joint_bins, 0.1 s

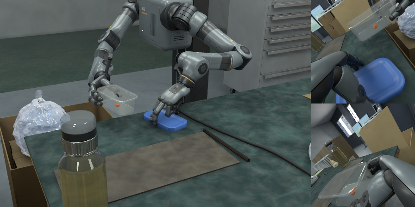R joints 57 -9 -65 46 -73 4 -159, 497 410 85, -25 92 -29, 96 26 1, 70, tips 17 5 124, 28 92 125, 6 90 124, -14 43 56. L joints -44 39 40 129 62 -62 7, 324 534 22, 7 -13 -99, -96 -27 -4, 96, tips 17 13 122, 29 -105 124, 6 -107 124, -13 -41 65. Torso joints 518. Camera 924 1639 623, -41 -82 -40, -89 45 0

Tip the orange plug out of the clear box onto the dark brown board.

128 128 128 128 128 128 128 146 128 128 128 128 128 128 128 128 128 128 128 128 128 129 132 130 131 125 129 255 128 128 128 128 128 128 128 128 128 128 128 128 128
